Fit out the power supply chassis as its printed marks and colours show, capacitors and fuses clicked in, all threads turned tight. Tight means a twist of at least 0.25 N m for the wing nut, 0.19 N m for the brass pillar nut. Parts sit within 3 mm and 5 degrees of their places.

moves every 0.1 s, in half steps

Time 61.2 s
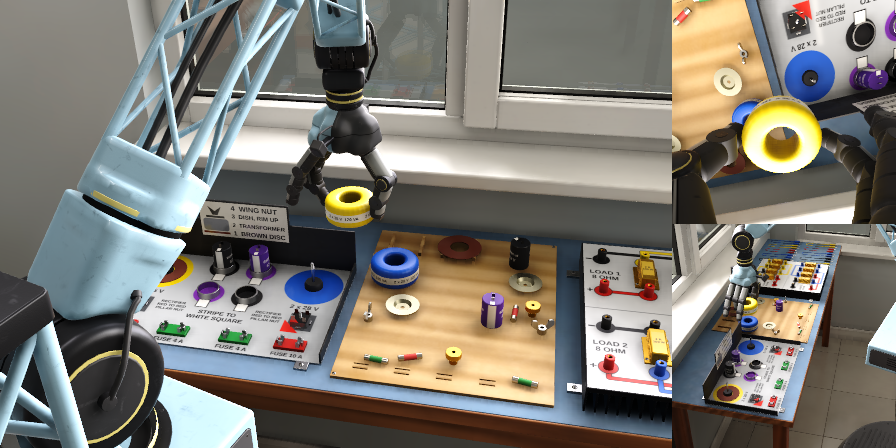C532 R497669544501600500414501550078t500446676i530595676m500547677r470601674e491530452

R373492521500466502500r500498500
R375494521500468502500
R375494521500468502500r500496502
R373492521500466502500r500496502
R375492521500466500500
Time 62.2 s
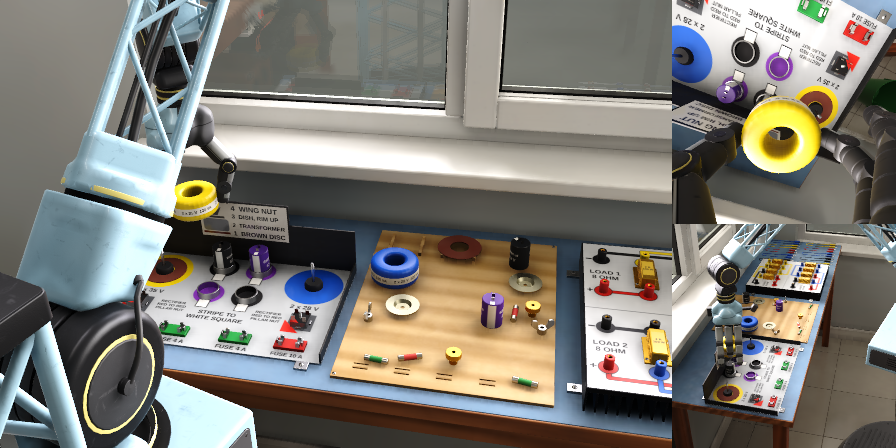C532 R428670556501600499401501488078t500446676i530595676m500547677r470595676e469533470

R393532518500472502500
R416566514502478502500
R453592506502486500500
R484598502
R500580498
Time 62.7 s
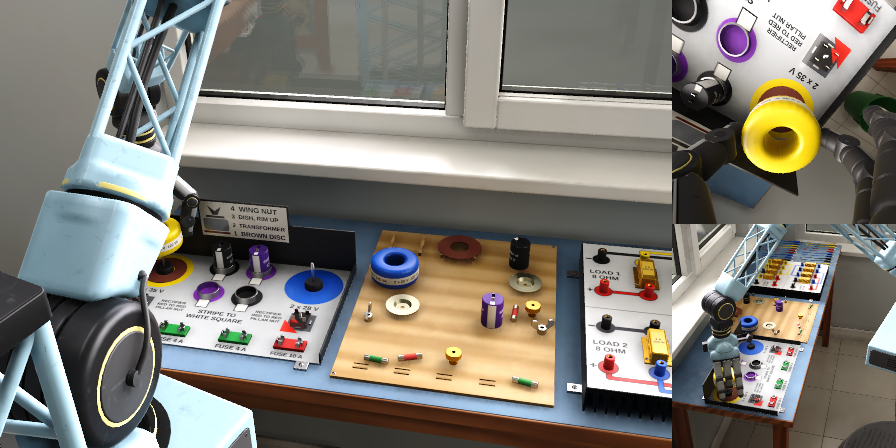C532 R412692559501600499404500473078t500446676i530595676m500547677r470595676e461546486

R504552496
R502522496
R502500498
hold
hold
hold
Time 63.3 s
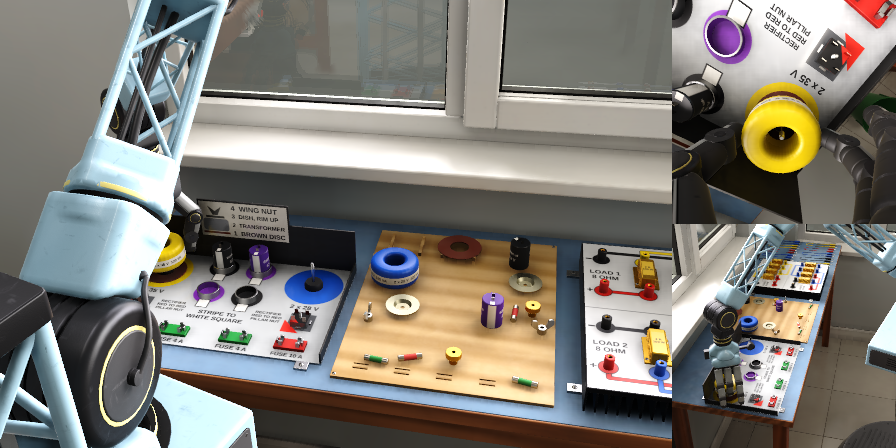C532 R412698559500600500403500474078t500446676i530595676m500547677r470595676e460550489

hold
R502492498
R502490498
hold
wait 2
R498494498500500498500
